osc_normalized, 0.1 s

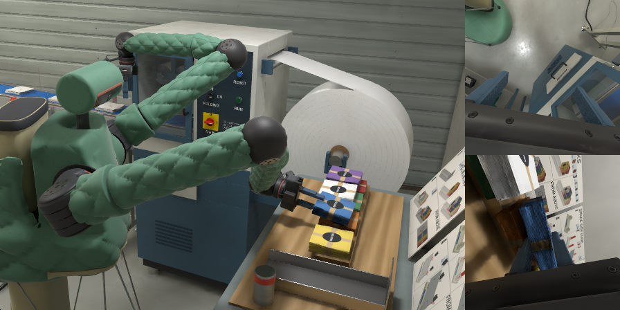R 804 18 102, 90 -42 -14, 12 -6 99, 31. L 80 649 282, 0 0 -100, 0 100 0, 110. Base. Camera 452 -1373 837, 4 92 -38, 100 -3 4

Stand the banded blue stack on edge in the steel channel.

[-0.003, 0.002, 0.020, 0.000, 0.000, 0.000, 0.52, 0.000, 0.000, 0.000, 0.000, 0.000, 0.000, -1.00, 0.000, 0.000, 0.000]
